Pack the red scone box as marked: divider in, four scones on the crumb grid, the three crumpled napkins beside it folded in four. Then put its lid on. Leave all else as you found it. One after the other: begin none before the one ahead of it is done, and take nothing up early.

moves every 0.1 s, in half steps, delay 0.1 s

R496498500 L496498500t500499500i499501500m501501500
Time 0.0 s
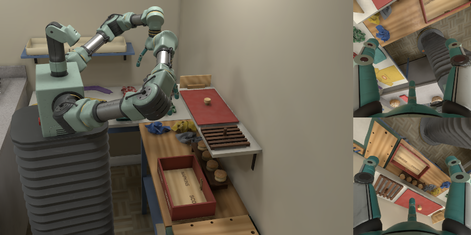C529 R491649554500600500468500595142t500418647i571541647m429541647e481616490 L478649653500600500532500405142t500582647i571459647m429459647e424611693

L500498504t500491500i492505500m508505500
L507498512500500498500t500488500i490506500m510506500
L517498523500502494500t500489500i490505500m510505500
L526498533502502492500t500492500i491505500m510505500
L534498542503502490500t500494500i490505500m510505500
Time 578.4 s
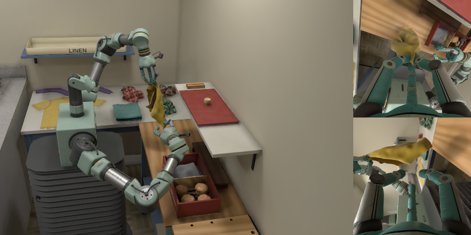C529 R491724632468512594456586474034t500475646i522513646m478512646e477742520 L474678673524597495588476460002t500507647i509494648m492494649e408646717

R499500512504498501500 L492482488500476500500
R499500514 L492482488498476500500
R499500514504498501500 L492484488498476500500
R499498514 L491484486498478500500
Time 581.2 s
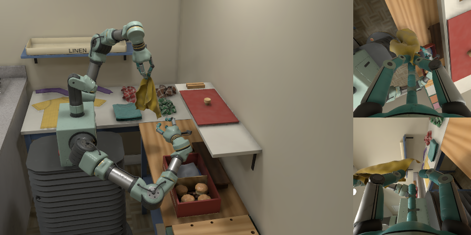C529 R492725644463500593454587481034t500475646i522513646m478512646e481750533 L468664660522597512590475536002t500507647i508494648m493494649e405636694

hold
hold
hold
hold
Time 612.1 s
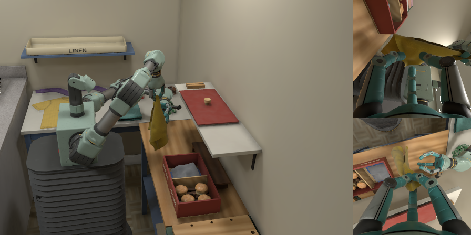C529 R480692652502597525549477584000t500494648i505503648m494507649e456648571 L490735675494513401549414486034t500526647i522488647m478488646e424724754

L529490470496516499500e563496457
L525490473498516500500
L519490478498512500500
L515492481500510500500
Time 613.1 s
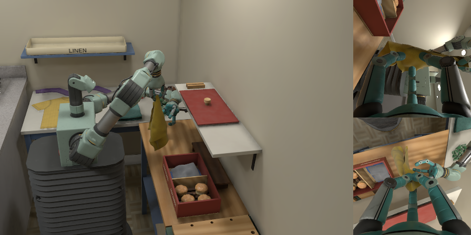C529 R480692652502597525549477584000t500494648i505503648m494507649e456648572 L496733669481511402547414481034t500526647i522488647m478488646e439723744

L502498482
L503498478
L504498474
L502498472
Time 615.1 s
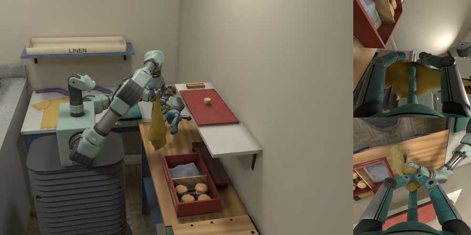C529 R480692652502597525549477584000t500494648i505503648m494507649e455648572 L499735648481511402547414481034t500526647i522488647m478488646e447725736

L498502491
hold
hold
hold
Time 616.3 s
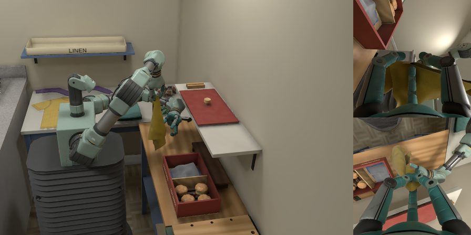C529 R480692652502597525549477584000t500494648i505503648m494507649e455648572 L499737647481511402547414481034t500526647i522488647m478488646e447725736

hold
L498496502
L498496508
L498494516
L499492522
L498490528
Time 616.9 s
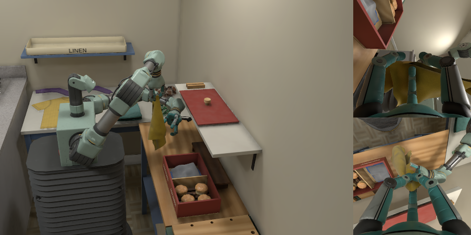C529 R480692652502597525549477584000t500494648i505503648m494507649e455648572 L499736649481511402547414481034t500526647i522488647m478488646e447725737

L497490530
L497490532500504500500
L497490530500508500500
L498490528500514500500
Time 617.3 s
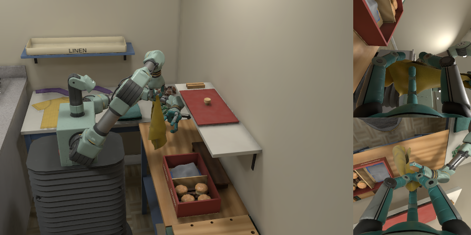C529 R480692652502597525549477584000t500494648i505503648m494507649e455648572 L499735655480511403547414481034t500526647i522488647m478488646e445724738

L499492524500520500500
L497494520500522500500
L499494514500522500500
L498494508500518500500
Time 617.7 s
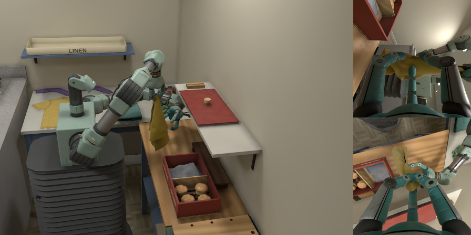C529 R480692652502597525549477584000t500494648i505503648m494507649e455648572 L499734659470510405545414476034t500526647i522488647m478488646e449723733

L497494503500512500500
hold
hold
L497498497500502500500
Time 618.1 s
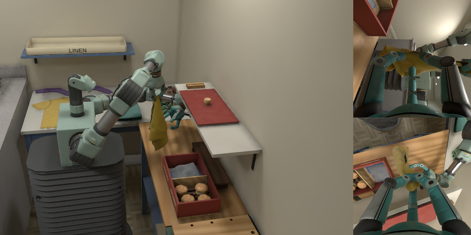C529 R480692652502597525549477584000t500494648i505503648m494507649e455647572 L499734661463510408543414473034t500526647i522488647m478488646e452723731

hold
hold
hold
hold
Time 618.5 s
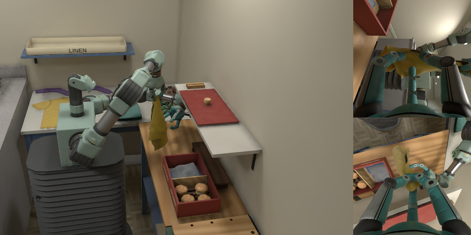C529 R480692652502597525549477584000t500494648i505503648m494507649e455647572 L499734661463510408543414473034t500526647i522488647m478488646e452723730

hold
hold
hold
hold
hold
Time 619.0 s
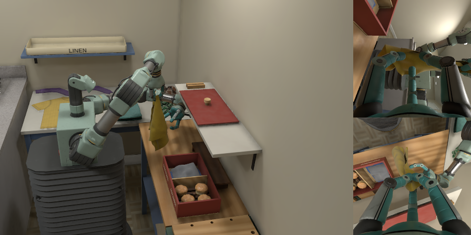C529 R480692652502597525549477584000t500494648i505503648m494507649e455647572 L499734661463510408543414473034t500526647i522488647m478488646e452723730

hold
hold
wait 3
L497496505500496500500
L495496513500494500500
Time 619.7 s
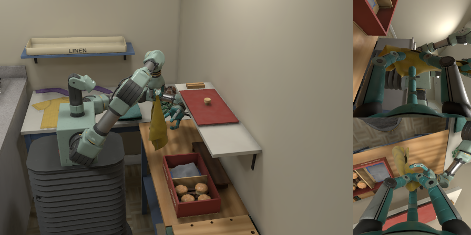C529 R480692652502597525549477584000t500494648i505503648m494507649e455647572 L499734661463510408543414473034t500526647i522488647m478488646e452723730

L494498527500490500500
L492498535500488500500
R496498499500494498500 L488498544500484500500
R496496499501488496500 L485498550500480500500
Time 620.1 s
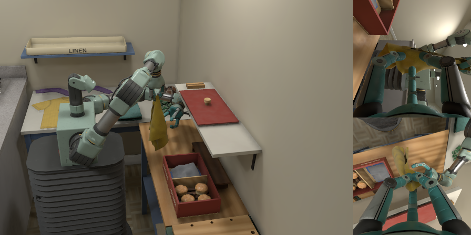C529 R480692652502597525549477584000t500494648i505503648m494507649e455647572 L499734664467510406544414475034t500526647i522488647m478488646e449723734

R497496497499478494500 L482500551502478500500
R498496498500470492500 L480500551502478500500
R498498498500462490500 L477502548502478498500
R498498498501458488500 L473502547502478498500e437498549
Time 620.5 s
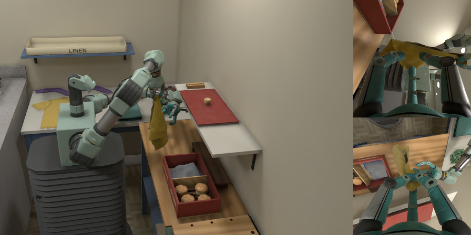C529 R479691652502597525536476590000t500494648i505503648m494507649e456648571 L496734675480511403547414481034t500526647i522488647m478488646e437724746

R498498498501454488500 L469504546502480498500e434498546
R497496497499454487500 L465504543502480500500e432498544
R497498497499454487500 L462508541502480500500e431500542
R498498498499454487500 L459510538504480501500
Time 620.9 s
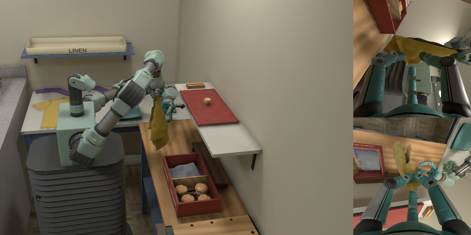C529 R480691652502597526513474596000t500494647i505503648m494507649e457649571 L492735682491512401549414486034t500526647i522488647m478488646e428724752

R498498498501454488500 L460508532504482499500
R498496498501454488500 L463506526502484498500
R498496498501454486500 L471504518502488500500
R498496498501454486500 L478504514502490500500
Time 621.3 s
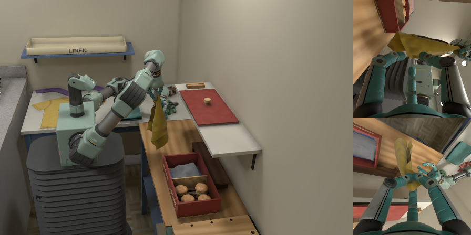C529 R479691653502596526484474595000t500494647i505503648m494507649e459650571 L486737688503513401550414490034t500526647i522488647m478488646e415723759

R497496497499454485500 L487500505
R497498497499454487500
R498498498499454487500
R498498498501454488500
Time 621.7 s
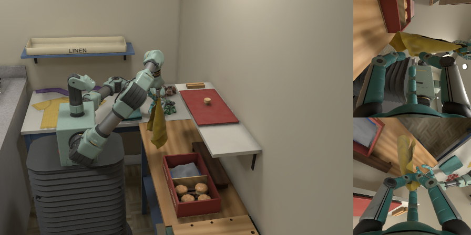C529 R479691653503596526457477587000t500494647i505503648m494507649e460651570 L484738690507514401551414491034t500526647i522488647m478488646e410724761

R498496498501454486500
R497496497501454486500
R497496497499454485500
R498496498499456485500
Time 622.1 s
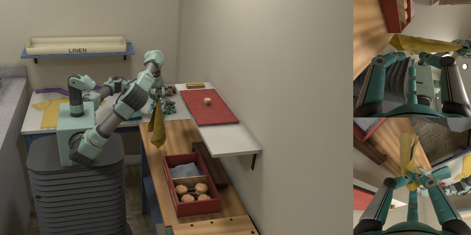C529 R479691653503596527430482569000t500494647i505503648m494507649e461652570 L484738690507514401551414491034t500526647i522488647m478488646e410724761

R498498498499456485500
R498498500499454487500 L498498498
R498498498499454487500
R498496500499454487500
